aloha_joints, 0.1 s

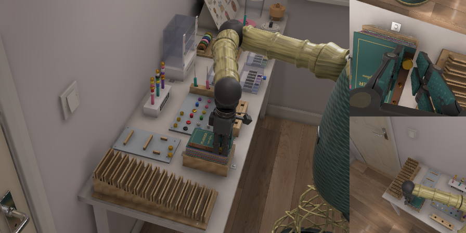R joints 85 29 98 129 -89 -97 -74, 496 33 122, -1 1 -100, 11 99 1, 24. Torso joints 562. Base. Camera 425 1062 1091, 17 -75 -64, -97 -23 1
[1.485, 0.510, 1.711, 2.250, -1.558, -1.686, -1.293, 0.22, 0.562, 0.000, 0.000, 0.000]

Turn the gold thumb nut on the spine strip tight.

[1.472, 0.508, 1.713, 2.254, -1.575, -1.694, -1.734, 0.22, 0.567, 0.000, 0.000, 0.000]
